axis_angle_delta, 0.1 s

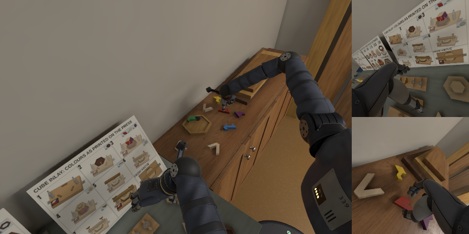R 318 -707 858, 0 0 -100, -33 -95 0, 42, tips 15 18 124, 24 75 126, 7 76 125, -10 40 66, -22 39 60. L 610 7 1055, 0 0 -100, -100 0 0, 96, tips 15 12 123, 21 -106 124, 4 -106 125, -13 -107 122, -28 -104 102. Camera 472 272 1651, 13 -74 -66, -99 -10 -8

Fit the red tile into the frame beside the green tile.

right position: 0.1 -0.1 -1.5; rotation: -0.19 -0.43 -0.88 0.2; gripper: 3.3; thumb: 0.0 0.5 0.0; index: 0.0 -0.5 0.0; middle: 0.0 -0.5 0.0; ring: 0.0 0.0 -0.1; little: 0.0 0.0 0.0
left position: 0.0 0.0 0.0
